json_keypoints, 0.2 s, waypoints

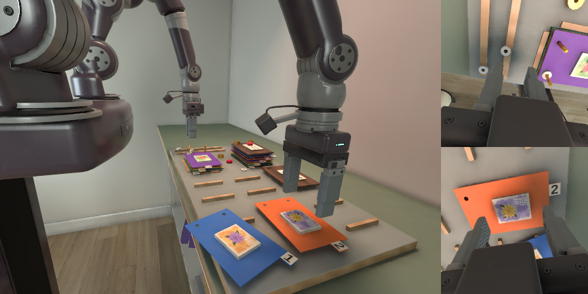R 444 -256 84, 1 0 -100, 0 -100 0, 75. L 344 252 100, 0 -1 -100, 0 -100 1, 32. Base. Camera 185 -514 261, 33 91 -26, 94 -34 3
{"right": {"points": [442.8, -256.3, 204.4, 443.5, -208.6, 84.5, 443.7, -303.4, 84.3]}, "left": {"points": [344.6, 253.1, 220.0, 344.2, 226.3, 100.3, 344.3, 278.0, 99.8]}, "base": [0.0, 0.0, 0.000]}

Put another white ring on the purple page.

{"right": {"points": [442.3, -256.1, 204.6, 443.2, -208.5, 84.7, 443.3, -303.3, 84.5]}, "left": {"points": [348.2, 267.1, 201.2, 347.6, 241.1, 81.2, 347.8, 292.8, 81.1]}, "base": [0.1, -0.1, 0.000]}
